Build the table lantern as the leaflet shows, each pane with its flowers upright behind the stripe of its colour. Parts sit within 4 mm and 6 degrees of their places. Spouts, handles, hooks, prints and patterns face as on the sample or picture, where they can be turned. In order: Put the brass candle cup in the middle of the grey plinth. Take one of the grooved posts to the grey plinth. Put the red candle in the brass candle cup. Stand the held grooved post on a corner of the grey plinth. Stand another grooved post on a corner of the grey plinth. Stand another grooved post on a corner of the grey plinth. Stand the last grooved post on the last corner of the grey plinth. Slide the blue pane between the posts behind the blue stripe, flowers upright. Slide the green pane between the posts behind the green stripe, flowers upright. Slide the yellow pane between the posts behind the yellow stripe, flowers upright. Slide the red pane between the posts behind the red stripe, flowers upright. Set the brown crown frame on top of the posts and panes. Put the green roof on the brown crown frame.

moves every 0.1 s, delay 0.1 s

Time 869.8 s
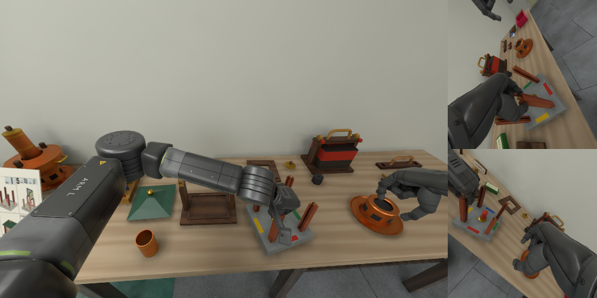C537 R601592312501600500477500597026t515519624i515575625m506543574r490540566l479539559e636559218 L539619323497598518405502470003t514464622i515436625m507455563r490457557l478458551e441565326

hold
L496513499
hold
hold
L498514500
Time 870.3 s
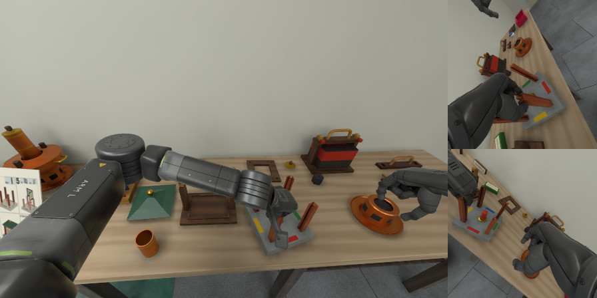C537 R601592312501600500477500597026t515519624i515575625m506543574r490540566l479539559e636559218 L538622322497598518405502470003t514463622i515435625m507455563r490457556l478458551e440566326

L500516500
L499520500
L497521499e502507500
L495519500
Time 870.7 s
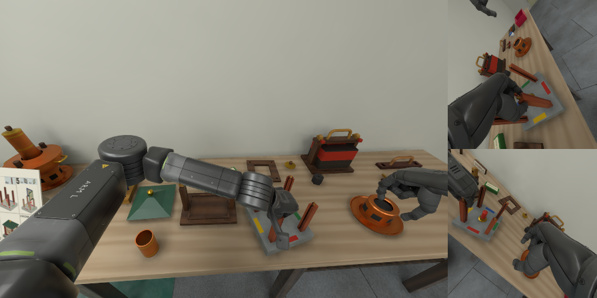C537 R601592312501600500477500597026t515519624i515575625m506543574r490540566l479539559e636559218 L539624322497598518405503470002t513462621i515434625m507455563r490457556l478458551e441567326

L495517500t508465480r500500499
L495515500498500502500
hold
hold
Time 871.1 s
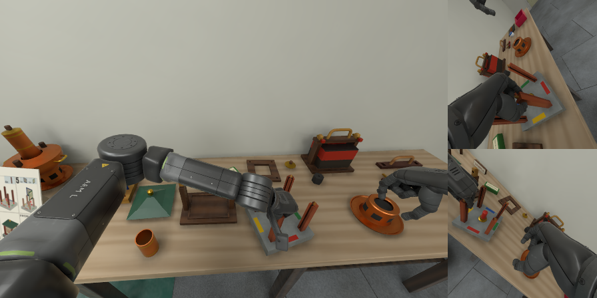C537 R601591312501600500477500597026t515519624i515575625m506543574r490540566l479539559e636559218 L539624322497598518405503470002t513461621i515433626m507455562r490457556l478458551e441567326

L496510500499500502500
L497506500
L498502499499500501500
L499499499500500500500
